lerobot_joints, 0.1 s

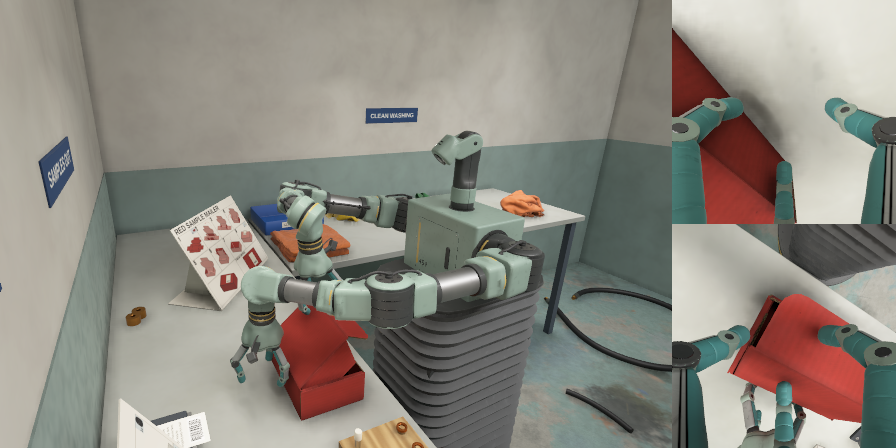R joints 102 19 -86 98 -115 125 129, 438 -53 173, -14 -5 -99, 2 100 -6, 74, tips 0 -45 147, 39 22 146, -39 22 147. L joints 91 5 -96 58 -114 100 20, 603 0 50, 0 -6 -100, 100 -4 0, 87, tips 0 52 147, 45 -26 147, -45 -26 147. Torso joints 277. Base. Camera 831 783 701, -44 -83 -33, -89 46 2
{"right_j1.pos": 101.5, "right_j2.pos": 18.9, "right_j3.pos": -86.1, "right_j4.pos": 98.0, "right_j5.pos": -114.6, "right_j6.pos": 124.8, "right_j7.pos": 128.8, "right_grip.pos": 52, "right_thumb_x.pos": 0.0, "right_thumb_y.pos": -44.9, "right_thumb_z.pos": 146.5, "right_index_x.pos": 38.9, "right_index_y.pos": 22.2, "right_index_z.pos": 146.3, "right_middle_x.pos": -38.9, "right_middle_y.pos": 22.4, "right_middle_z.pos": 146.5, "left_j1.pos": 91.4, "left_j2.pos": 4.8, "left_j3.pos": -96.0, "left_j4.pos": 57.9, "left_j5.pos": -114.3, "left_j6.pos": 99.7, "left_j7.pos": 19.9, "left_grip.pos": 61, "left_thumb_x.pos": 0.0, "left_thumb_y.pos": 51.7, "left_thumb_z.pos": 146.8, "left_index_x.pos": 44.5, "left_index_y.pos": -25.8, "left_index_z.pos": 146.9, "left_middle_x.pos": -45.1, "left_middle_y.pos": -25.5, "left_middle_z.pos": 147.1, "t1.pos": 276.8, "forward.pos": 0.0, "left.pos": 0.0, "turn_left.pos": 0.0}

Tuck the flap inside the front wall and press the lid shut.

{"right_j1.pos": 100.5, "right_j2.pos": 20.2, "right_j3.pos": -85.6, "right_j4.pos": 107.9, "right_j5.pos": -121.5, "right_j6.pos": 121.3, "right_j7.pos": 138.5, "right_grip.pos": 52, "right_thumb_x.pos": 0.0, "right_thumb_y.pos": -45.2, "right_thumb_z.pos": 146.5, "right_index_x.pos": 39.3, "right_index_y.pos": 22.3, "right_index_z.pos": 146.3, "right_middle_x.pos": -39.5, "right_middle_y.pos": 22.3, "right_middle_z.pos": 146.6, "left_j1.pos": 91.4, "left_j2.pos": 4.9, "left_j3.pos": -96.0, "left_j4.pos": 57.9, "left_j5.pos": -114.3, "left_j6.pos": 99.7, "left_j7.pos": 19.9, "left_grip.pos": 62, "left_thumb_x.pos": 0.0, "left_thumb_y.pos": 52.0, "left_thumb_z.pos": 146.8, "left_index_x.pos": 44.2, "left_index_y.pos": -25.5, "left_index_z.pos": 147.0, "left_middle_x.pos": -45.5, "left_middle_y.pos": -25.6, "left_middle_z.pos": 147.1, "t1.pos": 276.8, "forward.pos": 0.1, "left.pos": -0.1, "turn_left.pos": 0.0}
